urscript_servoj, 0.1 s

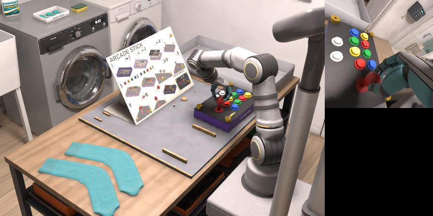R joints 37 19 20 96 -38 89 130, 376 -220 118, 1 -1 -100, -74 -68 0, 23, tips 11 21 104, 18 56 105, 3 56 105. Torso joints 500. Base. Camera -305 1063 1023, 50 -66 -55, -79 -61 1
servoj([0.6409, 0.3313, 0.3530, 1.6724, -0.6604, 1.5467, 2.2682])
rq_move(183)
set_thumb([0.011, 0.021, 0.104])
set_index([0.018, 0.056, 0.105])
set_middle([0.003, 0.056, 0.105])
set_torso([0.500])
set_base([0.000, 0.000, 0.0000])

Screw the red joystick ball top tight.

servoj([0.6400, 0.3273, 0.3500, 1.6636, -0.6534, 1.5615, 2.2514])
rq_move(231)
set_thumb([0.019, 0.065, 0.078])
set_index([0.016, 0.025, 0.089])
set_middle([0.004, 0.039, 0.097])
set_torso([0.499])
